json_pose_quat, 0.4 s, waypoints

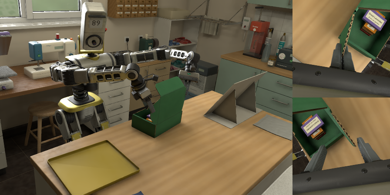R 596 -65 186, 17 44 -88, 93 -37 0, 70. L 580 260 172, 19 -42 -89, -91 -42 1, 2. Base. Camera 1374 -974 756, -61 69 -40, 72 69 8
{"right": {"position": [0.596, -0.065, 0.186], "rotation": [0.135, -0.802, -0.546, -0.201], "gripper": 0.070}, "left": {"position": [0.580, 0.260, 0.172], "rotation": [0.130, 0.819, -0.522, 0.198], "gripper": 0.002}, "base": [0.000, 0.000, 0.000]}

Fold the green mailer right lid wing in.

{"right": {"position": [0.599, -0.059, 0.171], "rotation": [0.134, -0.805, -0.542, -0.202], "gripper": 0.030}, "left": {"position": [0.580, 0.260, 0.171], "rotation": [0.130, 0.819, -0.521, 0.202], "gripper": 0.000}}
